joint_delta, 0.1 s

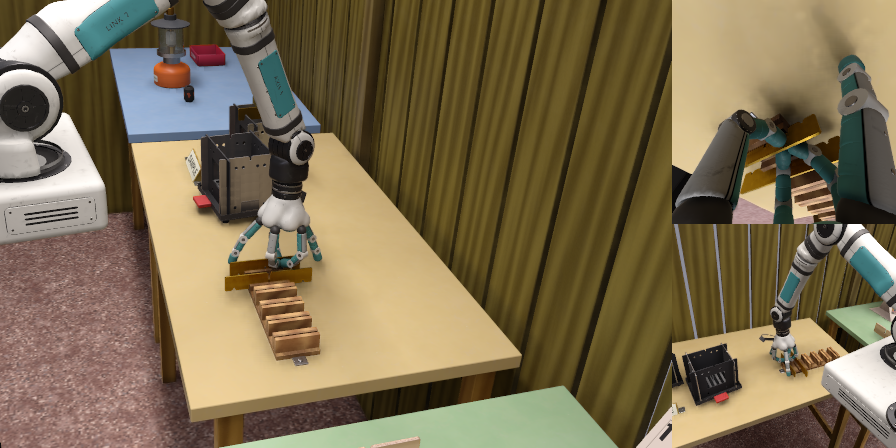R joints -11 52 105 -8 30 115, 525 70 847, -11 -9 -99, -12 -99 10, 6, tips 0 -10 132, 94 -31 144, 7 9 134, -8 9 133, -90 -29 145. Torso joints 800. Base. Camera -4 -1126 1637, 42 78 -47, 89 -45 7

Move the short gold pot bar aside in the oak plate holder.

R500500500500500500508t500495500i510497492m502504499r498503499l488496493 B500500500
